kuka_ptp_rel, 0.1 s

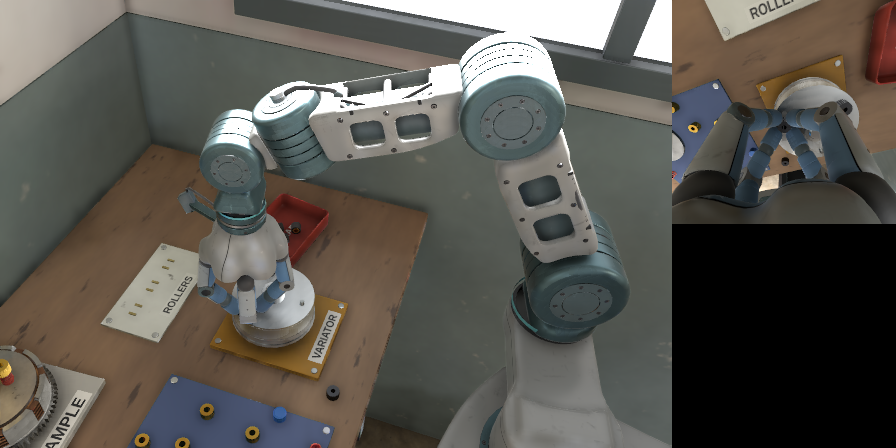R joints 68 -94 23 94 0 63 167, 486 26 86, 0 0 -100, -77 -63 0, 15, tips 0 -17 157, 17 0 157, 0 17 157, -17 0 157. Torso joints 485. Camera 130 449 764, 34 -64 -69, -86 -52 5

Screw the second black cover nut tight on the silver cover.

PTP_REL {A1 0.98, A2 -0.94, A3 0.58, A4 -0.91, A5 -0.04, A6 0.34, A7 -5.63}
GRIP(19.3)
